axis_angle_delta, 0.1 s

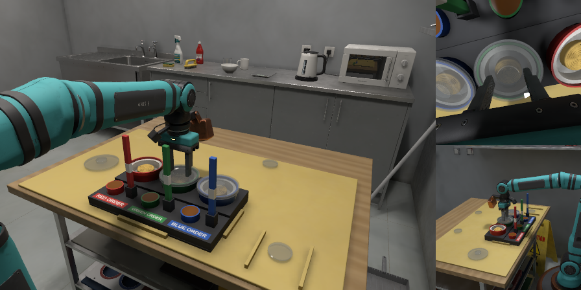R 535 -15 99, 0 0 -100, 11 99 0, 52. Camera -148 -383 527, 86 31 -41, 35 -94 2

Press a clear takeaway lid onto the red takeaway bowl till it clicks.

position: 0.3 1.5 2.4; rotation: 0.49 -0.86 0.17 0.1
